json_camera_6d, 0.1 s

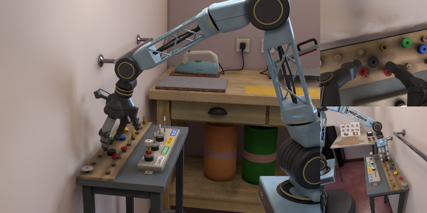R -167 112 1539, -26 87 43, 44 -29 85, 51, tips 0 -38 176, 30 125 157, 0 36 178, -30 125 157. Camera 607, 0 -96 -28
{"arm": {"position": [-0.167, 0.112, 1.539], "rotation": [-0.861, -0.407, 0.305, 0.438, -0.292, 0.850], "gripper": 0.051, "thumb": [0.000, -0.038, 0.176], "index": [0.030, 0.125, 0.157], "middle": [0.000, 0.036, 0.178], "ring": [-0.030, 0.125, 0.157]}}

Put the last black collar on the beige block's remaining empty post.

{"arm": {"position": [-0.166, 0.118, 1.542], "rotation": [-0.870, -0.397, 0.292, 0.418, -0.281, 0.864], "gripper": 0.051, "thumb": [0.000, -0.038, 0.176], "index": [0.030, 0.125, 0.157], "middle": [0.000, 0.036, 0.178], "ring": [-0.030, 0.125, 0.157]}}
